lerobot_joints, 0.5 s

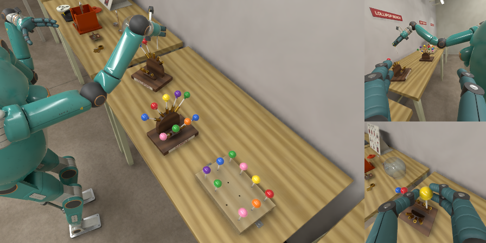R joints 93 -2 12 60 28 -82 66, 697 110 1132, 49 68 -55, 80 -59 -1, 17, tips 0 -18 145, 12 16 146, -12 17 146. L joints 17 29 81 130 -47 107 -119, 231 354 1115, 53 -85 -7, -84 -51 -18, 126, tips 0 75 145, 12 -74 147, -12 -74 147. Torso joints 448. Base. Camera 368 -861 1690, 28 59 -76, 90 -43 0
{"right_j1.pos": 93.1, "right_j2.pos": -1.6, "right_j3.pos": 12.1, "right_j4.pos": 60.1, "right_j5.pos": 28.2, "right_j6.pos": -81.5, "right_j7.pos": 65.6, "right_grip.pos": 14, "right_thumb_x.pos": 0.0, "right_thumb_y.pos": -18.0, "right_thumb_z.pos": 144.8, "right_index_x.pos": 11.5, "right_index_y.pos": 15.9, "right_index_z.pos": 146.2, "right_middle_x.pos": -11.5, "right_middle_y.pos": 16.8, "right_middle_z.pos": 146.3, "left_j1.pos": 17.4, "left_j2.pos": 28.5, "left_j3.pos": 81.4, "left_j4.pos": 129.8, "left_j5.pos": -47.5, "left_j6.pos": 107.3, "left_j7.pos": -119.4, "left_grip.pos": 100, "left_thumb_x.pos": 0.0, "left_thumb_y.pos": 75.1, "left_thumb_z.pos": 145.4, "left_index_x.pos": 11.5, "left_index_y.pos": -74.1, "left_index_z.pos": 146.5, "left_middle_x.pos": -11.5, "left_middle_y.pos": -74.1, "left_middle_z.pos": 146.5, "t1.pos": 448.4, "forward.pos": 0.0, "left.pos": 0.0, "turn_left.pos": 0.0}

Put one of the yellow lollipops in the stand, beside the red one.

{"right_j1.pos": 92.9, "right_j2.pos": -5.8, "right_j3.pos": 10.6, "right_j4.pos": 53.4, "right_j5.pos": 28.6, "right_j6.pos": -74.5, "right_j7.pos": 62.2, "right_grip.pos": 2, "right_thumb_x.pos": 0.0, "right_thumb_y.pos": 5.9, "right_thumb_z.pos": 133.8, "right_index_x.pos": 11.5, "right_index_y.pos": -3.0, "right_index_z.pos": 138.3, "right_middle_x.pos": -11.5, "right_middle_y.pos": -3.7, "right_middle_z.pos": 137.9, "left_j1.pos": 17.4, "left_j2.pos": 28.5, "left_j3.pos": 81.5, "left_j4.pos": 129.8, "left_j5.pos": -47.5, "left_j6.pos": 107.3, "left_j7.pos": -119.4, "left_grip.pos": 100, "left_thumb_x.pos": 0.0, "left_thumb_y.pos": 75.2, "left_thumb_z.pos": 145.4, "left_index_x.pos": 11.5, "left_index_y.pos": -74.1, "left_index_z.pos": 146.5, "left_middle_x.pos": -11.5, "left_middle_y.pos": -74.1, "left_middle_z.pos": 146.5, "t1.pos": 448.4, "forward.pos": -0.1, "left.pos": 0.2, "turn_left.pos": 0.0}
